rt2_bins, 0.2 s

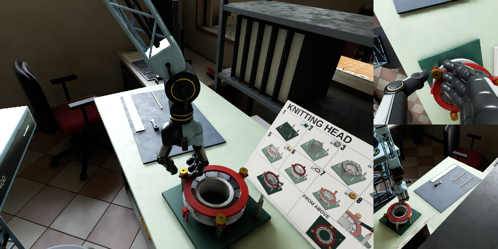R 606 -29 126, 1 0 -100, 99 -14 1, 30, tips 0 -28 176, 30 25 178, 0 26 178, -30 25 178. Base. Camera 476 -516 632, 23 79 -57, 96 -28 0

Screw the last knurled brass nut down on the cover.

0 128 128 127 127 128 209 205 128 128 128 128 128 128 128 128 128 128 128 128 128 128 128
